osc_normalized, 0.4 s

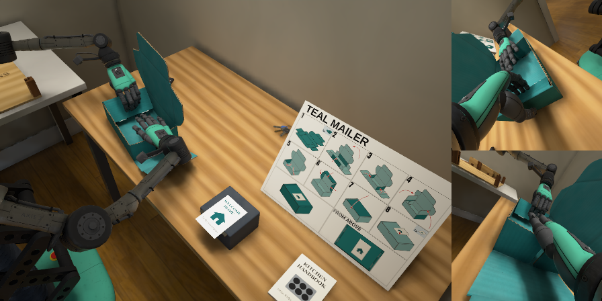R 533 -32 12, -12 46 -88, 13 88 45, 28, tips 50 105 74, 26 143 96, 4 153 102, -17 142 101, -40 123 85. L 541 169 53, 0 -6 -100, 0 100 -6, 47, tips 15 -16 124, 21 -77 125, 4 -78 126, -12 -78 122, -28 -80 110. Base. Camera 277 -841 848, 40 56 -73, 82 -57 0

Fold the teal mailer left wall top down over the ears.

[0.000, 0.000, 0.000, 0.000, 0.000, 0.000, 0.42, 0.000, 0.000, 0.000, 0.000, 0.000, 0.000, 0.000, 0.000, 0.000, 0.000, 0.000, 0.000, 0.000, 0.000, 0.000, -0.005, 0.033, -0.052, -0.010, -0.142, 0.035, 0.18, 0.000, -0.033, 0.000, 0.000, -0.012, 0.000, 0.000, 0.002, -0.007, 0.000, 0.015, 0.000, 0.000, 0.034, 0.000, 0.000, 0.000, 0.000]
